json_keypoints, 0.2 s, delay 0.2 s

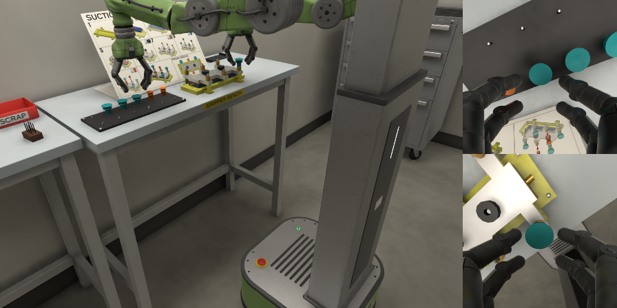R 426 -66 948, 0 0 -100, -59 -81 0, 41, tips 19 -28 147, 18 29 147, -18 27 146, -18 -27 147. L 544 309 924, 0 0 -100, 40 92 0, 42, tips 18 29 147, 18 -29 146, -18 -29 147, -18 29 147. Base. Camera -385 821 1258, 60 -62 -51, -72 -69 -2
{"right": {"points": [426.0, -65.6, 1067.7, 443.6, -41.3, 947.6, 407.6, -90.4, 947.8], "thumb": [18.9, -28.3, 146.8], "index": [18.4, 28.5, 146.7], "middle": [-18.4, 27.0, 146.2], "ring": [-18.4, -27.1, 146.6]}, "left": {"points": [543.7, 309.4, 1043.8, 556.3, 337.7, 923.8, 531.5, 281.1, 923.8], "thumb": [18.3, 29.0, 146.7], "index": [18.4, -28.8, 146.4], "middle": [-18.4, -28.6, 146.8], "ring": [-18.4, 28.9, 146.7]}, "base": [0.0, 0.0, 0.000]}

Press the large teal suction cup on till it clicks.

{"right": {"points": [430.4, -60.1, 1085.1, 448.0, -35.8, 965.0, 412.1, -84.8, 965.2], "thumb": [18.9, -28.8, 146.8], "index": [18.4, 28.4, 146.7], "middle": [-18.4, 28.0, 146.2], "ring": [-18.4, -28.2, 146.9]}, "left": {"points": [543.9, 309.4, 1043.7, 556.4, 337.5, 923.7, 531.7, 281.2, 923.7], "thumb": [18.3, 29.1, 146.6], "index": [18.4, -28.5, 146.4], "middle": [-18.4, -28.8, 146.8], "ring": [-18.4, 28.6, 146.7]}}
